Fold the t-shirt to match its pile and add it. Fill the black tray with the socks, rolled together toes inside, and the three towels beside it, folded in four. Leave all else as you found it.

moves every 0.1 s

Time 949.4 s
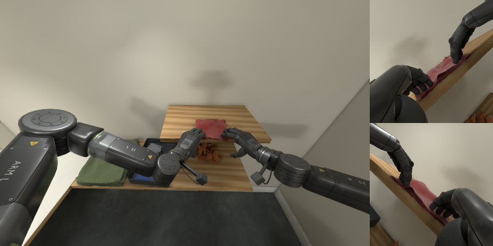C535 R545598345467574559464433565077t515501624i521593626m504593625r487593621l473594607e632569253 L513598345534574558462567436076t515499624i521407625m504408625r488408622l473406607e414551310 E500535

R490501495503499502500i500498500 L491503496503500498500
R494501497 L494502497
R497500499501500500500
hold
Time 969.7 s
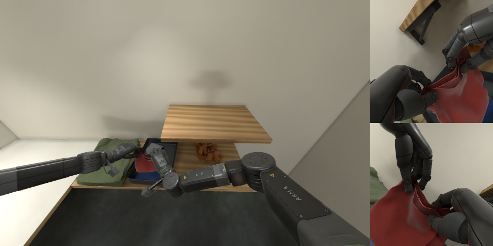C535 R460637355468575557462434565000t517564618i521578626m504579624r487578622l472580609e559589307 L435632358520593532451538422000t523441620i521424625m505453625r487442622l472440609e370562268 E500535

R502507525 L501505524500501500500
R501506525 L500505524501501500500
R501505524501500500500 L500505525501501500500
R501505523 L500506524501501500500
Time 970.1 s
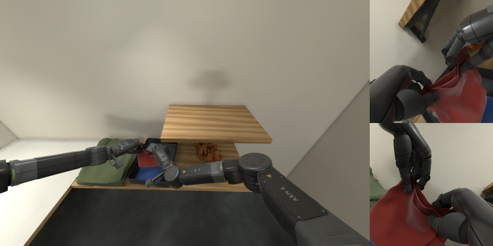C535 R460640364467575558463434565000t517564618i521578626m504579624r487578622l472580609e557590307 L435635366521592532449538423000t523441620i521423625m505453625r487442622l472440609e374563276 E500535

R502506524e490501500 L501505524
R502506524e488501500 L501505523501501500500
R501506524e487502499 L501506524
R501507524501500501500e486504497 L501506525500501500500
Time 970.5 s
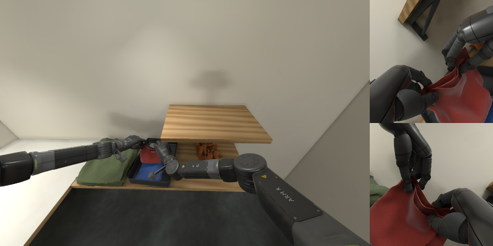C535 R460643376467575558463433565000t517564618i521578626m504579624r487578622l472580609e553590306 L436638378522592533448539424000t523441620i521423625m505453625r487442622l472440609e380564284 E500535

R501508526e484508495 L501508526500501500500
R502508527e483514492 L501507527
R502509521500500500500e484517490 L501510521500501500500
R502511511499500499500e487516490 L501511512
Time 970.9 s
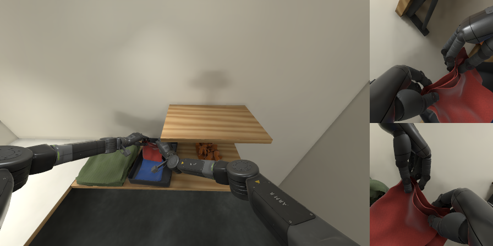C535 R460646385467574558463433564000t517564618i521578626m504579624r487578622l472580609e547595303 L436642387522592532447539425000t523441620i521424625m505453625r487442622l472440609e388566292 E500535

R501514497497500498500e494515491 L500513497500501501500
R501515485495500497500e501514492 L500516486499502501500
R501514478493501496500e506511494 L500516479498502502500
R501511478492501496500e507506497 L501514478497502502500
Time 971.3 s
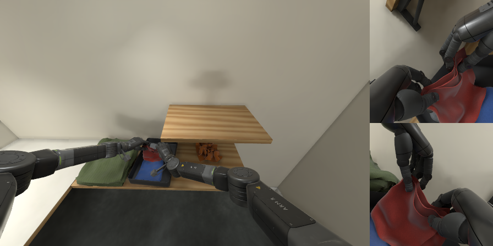C535 R460653380471580552461440570000t517563618i521578626m504579624r487578622l472580609e547600301 L436649383522593529444536425000t523441620i521423625m505453625r487442622l472440609e388569292 E500535

R501510478492500496500 L501513477497502503500
R501511477491499495500 L501513478497502503500
R501511478491500494500 L501513478496502503500
R501512479490500494500 L501514479496503503500
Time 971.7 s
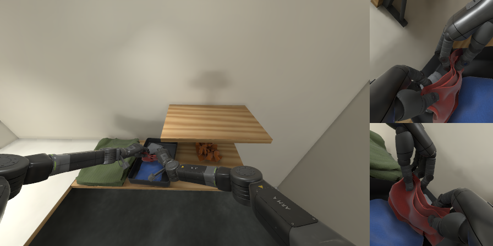C535 R460658371477588542457452576000t517563618i521578625m504579624r487578622l472580609e550599301 L435655374519595524441531425000t523441620i521423625m505453625r487442622l472440609e386569289 E500535

R501513479489500494500 L501515480496503503500
R501514480489500494500 L501516480496503503500
R500513480489500493500 L501516481496503504500
R500513481489500493500 L501516481496503504500
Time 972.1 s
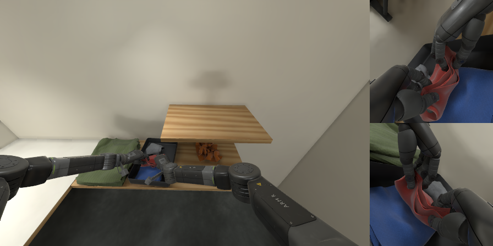C535 R460664364483594530454466582000t517563618i521578625m504579624r487578622l472580609e549597303 L435661367516597519437525426000t523441620i521423625m505453625r487442622l472440609e385570289 E500535

R500511483490500494500e494500498 L501513483496502503500
R501509485491500495500e495505496 L501511484497502503500
R501506488493500496500e497506496 L501508488498501502500
R501504491495500497500e497504497 L501506490498501502500
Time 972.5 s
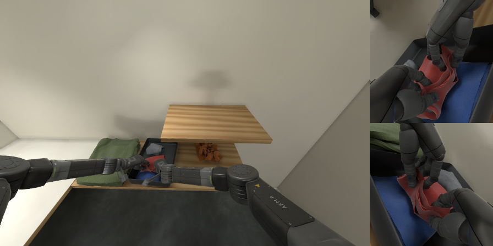C535 R460669358490598518452480585000t517563618i521578625m504579624r487578622l472580609e547598302 L436666361512598515434519427000t523441620i521423625m505453625r487442622l472440609e385570289 E500535

R501502494
R501500497 L501499498
hold
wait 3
L502499499
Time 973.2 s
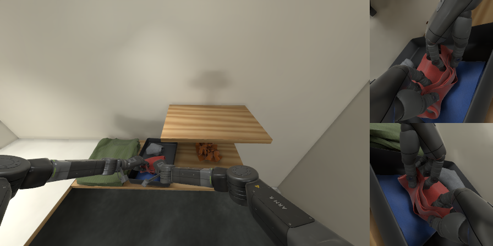C535 R460669356491598516451482586000t517563618i521578625m504579624r487578622l472580609e547599301 L435667360512598513434518427000t523441620i521423625m505453625r487442622l472440609e385570289 E500535

hold
L502499499
hold
hold
R501499499498500499500t500502499m500498500r500499500l500499500 L501499499499500500500t494493497i500505500m499504498r500499500l500499500
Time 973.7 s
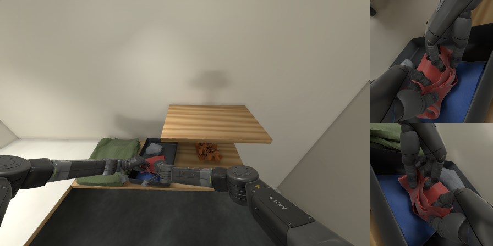C535 R460669356492598516451482586000t517563618i521578625m504579624r487578622l472580609e547599301 L436667360512598513434518427000t523441620i521424625m505453625r487442622l472440609e386570289 E500535

R501499499497500499500t499485504i500493499m500496500r500497500l500498500e496501499 L501499499498500501500t493511502m499492500r500493500l500493500
R501498500497500499500t499467506i500494500m500494501r500496500l500496500e496502498 L500498499497500502500t493527504m499481501r500488500l501490500
R501498499497500498500t499466505i500496500r500496500l500496500e496503497 L500498498498500502500t493537504i500504500m500477502r501488500l501490500
R501498499497500498500t500473502e495502498 L501498498498500502500t494535502m501482500r500492500l500491500
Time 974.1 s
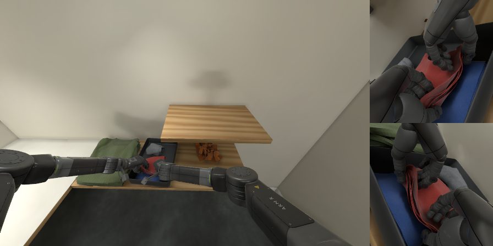C535 R460669356494599511451488586026t516532624i521572625m504574625r487574622l472576609e546599301 L435667359510599510433514427022t516469625i521428625m504434626r488430622l473429609e387567291 E500535

R500498499497500499500t499484500e495502498 L501499497498500502500t497519500m501489499
R500498499497500499500m500499500e495502498 L501498498498500502500t499506499m500495499
R501498499497500498500e495502498 L501499498498500502500t500499500
R501498499497500498500t500499500 L501499498498500502500
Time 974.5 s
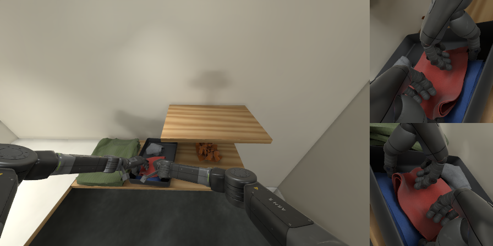C535 R461669356496600507451492587036t515521624i521572625m504573625r487573622l472575609e544600300 L435667359507599507433510427037t515479624i521428625m504427625r487428622l472425609e389565293 E500535

R501498499497500498500 L500498498498500502500
R500498499497500499500 L500498497498500502500
R501498500497500499500 L501499497498500502500
R501498500497500498500 L501499498498500503500
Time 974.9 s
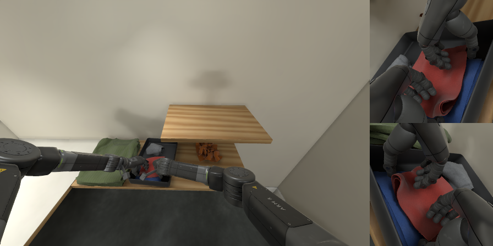C535 R461669356498600502451497587036t515521624i521572625m504573625r487573622l472575609e543599301 L435667358504600504433506426036t515479624i521428625m504427625r487428622l472425609e391562295 E500535

R501498499497500498500 L501499498498500503500
R500498499497500499500 L501498498498500502500
R501498499498500499500 L500499498498500502500
hold
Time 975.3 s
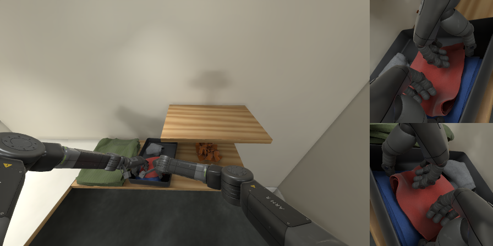C535 R460669356500600499451501587036t515521624i521572625m504573625r487573622l472575609e541598301 L435667358502600502433502426036t515479624i521428625m504427625r487428622l472425609e393560297 E500535

L501498499
hold
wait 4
R503499500
R504499500
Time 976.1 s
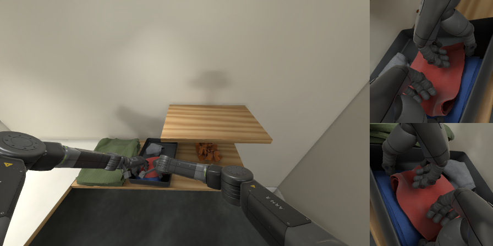C535 R461669356501600499451501587036t515521624i521572625m504573625r487573622l472575609e541598301 L435667358501600502433502426036t515479624i521428625m504427625r487428622l472425609e394559297 E500535

hold
hold
hold
hold
R501491499 L501491499
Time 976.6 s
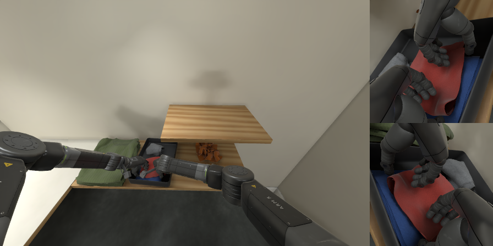C535 R461669356500600499451501587036t515521624i521572625m504573625r487573622l472575609e542598301 L435667358501600502433502426036t515479624i521428625m504427625r487428622l472425609e394559297 E500535

R501482499 L501483499
R503471498503500502500 L502472497502499498500
R505466496507500504500 L503467495505498495500
R509466495510500505500 L504467492507498494500
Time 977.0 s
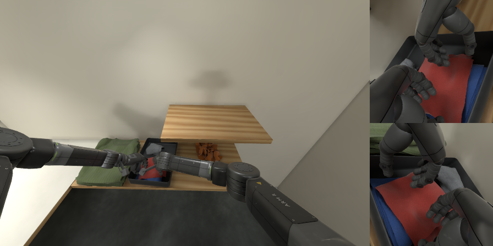C535 R462659356498600503451496587036t515521624i521572625m504572625r487573622l472575609e547596303 L435658357504600505434506425036t515479624i521428625m504427625r487428622l472425609e389553294 E500535

R512470492511500506500e529497503 L505471491507498494500
R515474492509501505500 L507476490506497494500
R519478492508501504500 L509480491505497495500
R522480492507501504500 L510483491505497496500
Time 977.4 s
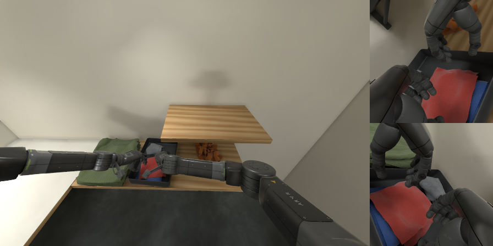C535 R466650354492599515452483586036t515521624i521572625m504572625r487573622l472575609e560595304 L437649355511599513437517424036t515479624i521428625m504427625r487428622l472425609e380554285 E500535

R526482491506500504500 L511484490504497497500e488505485
R530483490506501504500 L512486489504497497500e490507487
R533486489506501503500 L514487489505498496500e492509486
R537488489507501503500 L515489489505498496500e491514486
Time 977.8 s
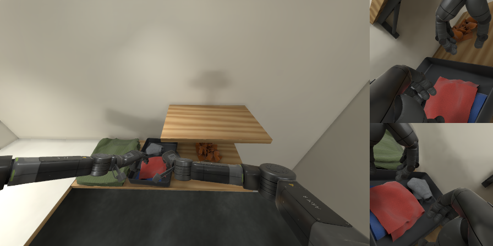C535 R478642351487596525454471584036t515521624i521572625m504572625r487573622l472575609e574596301 L442643351515597520441525423036t515479624i521428625m504427625r487428622l472425609e375557279 E500535

R539489489506501504500 L515490490505497497500
R538492489506501503500 L515493490504497497500
R534495490505500503500e534499484 L513495491503498497500
R527498492504500502500 L511497493503499498500
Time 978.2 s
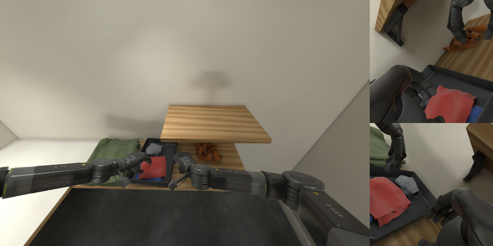C535 R492639347483593534457462582036t515521624i521572625m504572625r487573622l472575609e589597294 L448640347519595526445532423036t515479624i521428625m504427625r487428622l472425609e373562275 E500535

R521499494 L508498495502499499500
R512499497501500501500 L505499497501499499500
hold
hold
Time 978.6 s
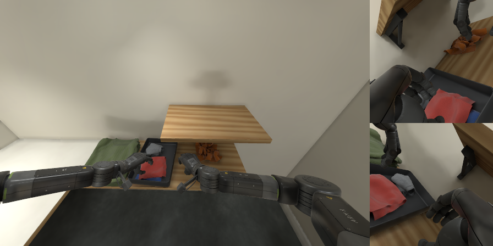C535 R497639346481592535457460581036t515521624i521572625m504572625r487573622l472575609e594597291 L450640346520594528447534422036t515479624i521428625m504427625r487428622l472425609e372565274 E500535

hold
hold
hold
R508499501t500504500i500495500m500495500r500495500l500495500 L508499501t500495500i500504500m500505500r500506500l500505500
R516500505 L517499503501499500500
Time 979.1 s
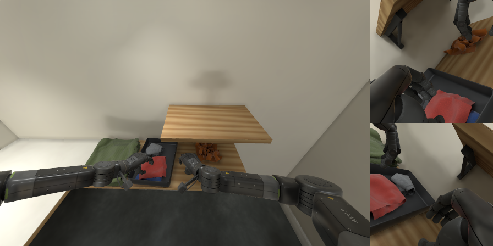C535 R499639346481592535457460581032t515523624i521570625m504570625r487571622l472573609e595596291 L452640347520594528447534423032t515477624i521430625m504429625r487430622l472427609e373565274 E500535

R526501509501500500500t500504500i500495500m500495500r500495500l500495500 L528500507502499499500i500504500r500506500l500505500
R532501512t500504500i500495500m500495500r500495500l500495500 L534500509503499499500t500496500i500504500m500505500r500506500l500505500
R534502513501500501500i500495500m500495500r500495500l500495500e522489489 L536500510503498499500t500496500i500504500r500506500l500505500
R533502513t500503500i500495500m500495500r500495500l500494500e521489489 L536501510502498499500t500496500i500504500m500505500r500506500l501506500
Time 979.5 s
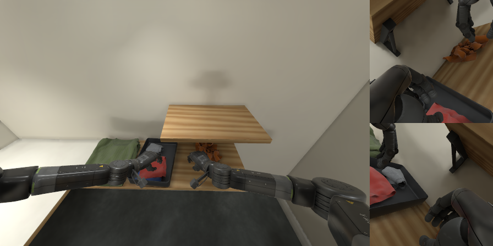C535 R510640351481591537458459581022t515527624i521564625m504564625r487564622l472566609e602593287 L464641351520593531449537422021t515471624i521435625m504435625r487438622l472434609e378570282 E500535

R533503513501500501500t500504500i500495500m500495500r500495500l500494500e519490489 L536502510502498499500t500496500i500504500m500505500r500506500l501506500
R532503514i500495500m500495500r500495500l500494500e516492489 L535502511503498499500t500496500i500504500m500505500r500506500l500506500
R531504514501501500500t500504500i500495500m500495500r500495500l501494500e514493489 L534502511503498498500t500496500i500504500m500505500r500506500l500505500
R531504514501501500500t500504500i500495500m500494500r500495500l501494500e513493490 L533502512503498498500t500496500i500504500m500505500r500506499l500506500
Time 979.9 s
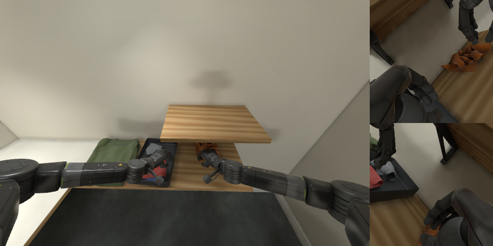C535 R523641357481591538458458580012t515531624i521558626m504558626r487558622l472559609e609590282 L478642356521591535452541422011t515467624i521439625m504441625r487445622l472441609e388575291 E500535

R530505514502500501500t500504500i500495500m500494500r500494500l500494500e512493491 L533503512502498499500t500496500i500504500m500505500l500506500
R531505515t499504500i500494500m500494500r500494500l500495500e511494491 L534503512503499499500t500496500i500504500m500505500l500506500
R530506515t499504500i500495500r500495500 L533504512502499499500t500496500i500504500m500505500
R529505514501500500500t500504500 L532505512502499499500t500495500i500504500m500505500e530510516
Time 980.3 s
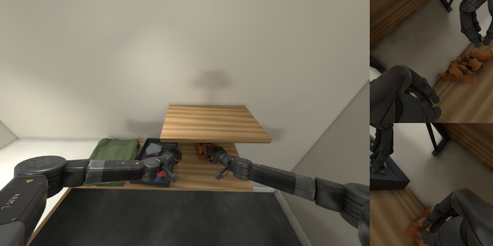C535 R535644363480590539458456580001t515536624i521552626m504551626r487552622l472553609e613587279 L491644361522590537454543423001t515462624i521444625m504447625r487448621l472447610e399581298 E500535

R529506515t500505500 L533505513t500495500i500505500m500503500e532509516
R530507515501500501500t500505500 L534507513502500499500t500495500i500505500e534511514
R530507515t500505500 L533509514t500497499i500502499m500501499
R529508515501500500500t500502499i500498499m500499499 L532510514t500492497i500504498m500502499
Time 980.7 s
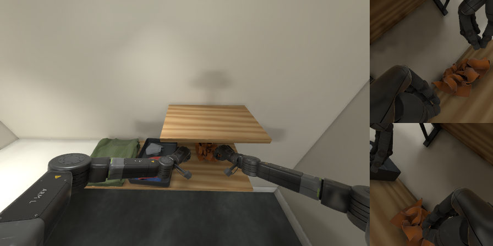C535 R546647369479589540459455579000t515540625i521552626m504551626r487551622l472553609e615586277 L503647366523589539454545423000t515459625i521447626m504450625r487448621l472448609e412585303 E500535

R527509516502500500500t501507498i499495498m500498499 L531511515501500499500t500493497
R525511516t501510496i499493497m500497498 L529513515t500496499i500503500m500501500
R522512517t501504499i499497499m500499500 L526514516502500499500e535513504
R520513519501500501500t501503499i500497499 L524514516
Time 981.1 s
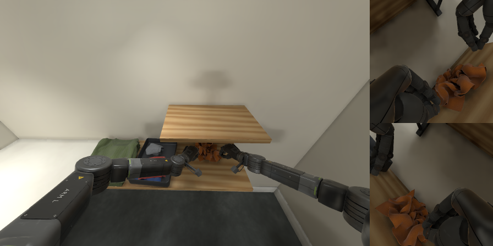C535 R556652376479589541459454578000t515542624i521551625m504550625r487551622l472553609e614588277 L515652373524589540455546424000t515458624i521447626m504450625r487448621l472448609e426590305 E500535

R517515520 L520517517i499503499
R514518520 L518519518
R511518519 L513520517
R508518518 L510518515
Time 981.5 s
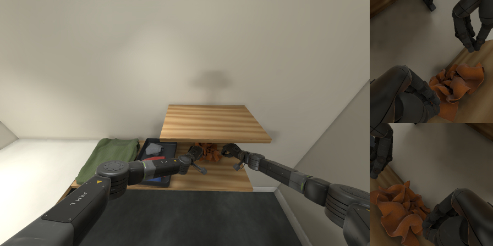C535 R562659384478588541459453578000t515541624i521551626m504550625r487551622l472553609e608593281 L523660380524588540455547424000t515458624i521448626m504450625r487448621l472448609e439595304 E500535

R505514514 L506515512
R502510509 L504510508
R501504504 L501505504
L500501500
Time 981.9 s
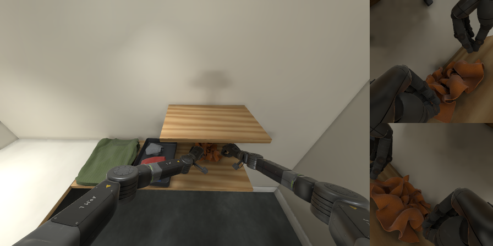C535 R564664388478588541459453578000t515541624i521551626m504550625r487551622l472553609e602596284 L525665384524588540455547424000t515458624i521448626m504450625r487448621l472448609e447599302 E500535

hold
hold
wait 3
R498498499 L498498499
R497498499
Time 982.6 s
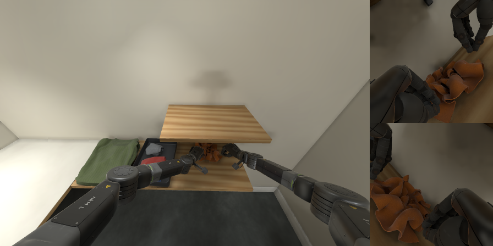C535 R564664388478588542459453578000t515541624i521551626m504550625r487551622l472553609e602596284 L525665384524588540455547424000t515458624i521448626m504450625r487448621l472448609e447599302 E500535

hold
hold
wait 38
R498501500 L499500500
R497503501 L499502501
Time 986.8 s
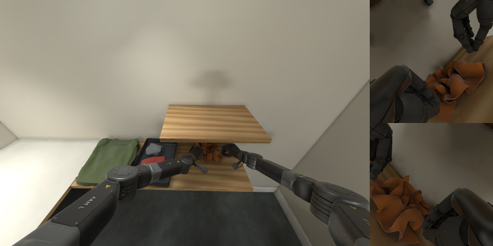C535 R563664389478588542459453578000t515541624i521551626m504550625r487551622l472553609e602596284 L525665384524588540455547424000t515458624i521448626m504450625r487448621l472448609e447599302 E500535

R495506502501501500500 L501504503
R495507503 L501505504501499499500
R495509503 L501506504
R495509502501500500500 L500508503
